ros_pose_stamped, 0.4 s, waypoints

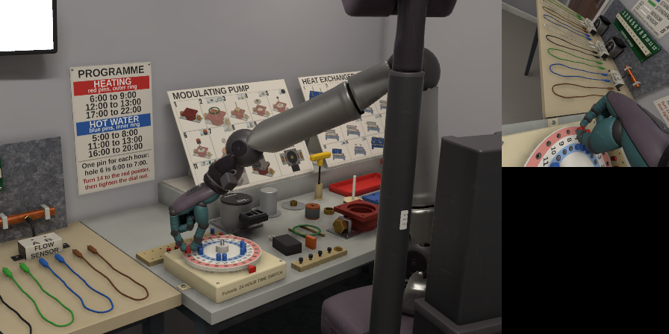R 290 405 77, 1 0 -100, 36 93 0, 0, tips 15 38 124, 16 57 125, 7 45 63, -10 42 56, -22 42 51. Base. Camera -823 703 585, 89 -35 -28, -36 -93 1
pose: {position: {x: 0.2895, y: 0.4054, z: 0.0771}, orientation: {x: 0.183, y: 0.983, z: 0.000, w: 0.004}}
gripper: {position: 0.0000}
thumb: {thumb_x: 0.0149, thumb_y: 0.0376, thumb_z: 0.1238}
index: {index_x: 0.0159, index_y: 0.0574, index_z: 0.1252}
middle: {middle_x: 0.0066, middle_y: 0.0451, middle_z: 0.0628}
ring: {ring_x: -0.0100, ring_y: 0.0421, ring_z: 0.0561}
little: {little_x: -0.0218, little_y: 0.0418, little_z: 0.0510}
base: {forward: 0.0000, left: 0.0000, turn_left: 0.000}

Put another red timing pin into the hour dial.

pose: {position: {x: 0.2899, y: 0.4052, z: 0.0711}, orientation: {x: 0.183, y: 0.983, z: 0.000, w: 0.003}}
thumb: {thumb_x: 0.0159, thumb_y: 0.0472, thumb_z: 0.1206}
index: {index_x: 0.0180, index_y: 0.0472, index_z: 0.1210}
middle: {middle_x: 0.0066, middle_y: 0.0454, middle_z: 0.0621}
ring: {ring_x: -0.0101, ring_y: 0.0423, ring_z: 0.0559}
little: {little_x: -0.0214, little_y: 0.0418, little_z: 0.0509}
